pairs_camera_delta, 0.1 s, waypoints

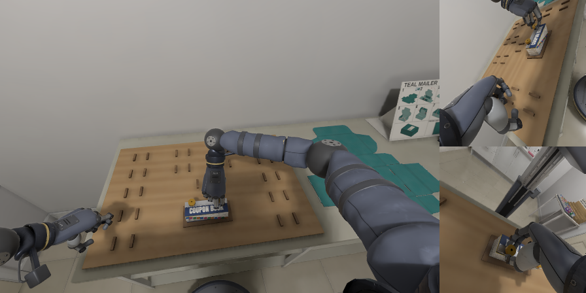R -1 187 641, 0 68 74, -3 73 -68, 17, tips 15 30 124, 24 62 125, 6 62 125, -10 40 61, -21 40 55. L -355 262 526, 0 68 73, -53 62 -57, 18, tips 17 -24 106, 17 -70 108, 7 -44 74, -10 -41 66, -21 -39 60. Base. Camera 1550, 0 -68 -73

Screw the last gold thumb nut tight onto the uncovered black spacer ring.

R: position x=+1 y=-1 z=+0 rotation rx=-0.1 ry=+26.1 rz=+27.8 grip=-15 thumb thumb_x=+2 thumb_y=+20 thumb_z=-7 index index_x=-2 index_y=-12 index_z=-4 middle middle_x=-1 middle_y=-10 middle_z=-4 ring ring_x=+0 ring_y=+0 ring_z=-3 little little_x=+0 little_y=+0 little_z=-2 | L: position x=-1 y=+0 z=+0 rotation rx=-0.1 ry=-0.7 rz=-0.6 grip=+1 thumb thumb_x=-1 thumb_y=+0 thumb_z=+0 index index_x=+0 index_y=+0 index_z=+0 middle middle_x=+0 middle_y=+0 middle_z=+0 ring ring_x=+0 ring_y=+0 ring_z=+0 little little_x=+0 little_y=+0 little_z=+0 | base forward=+0 left=+0 turn_left=+0.0
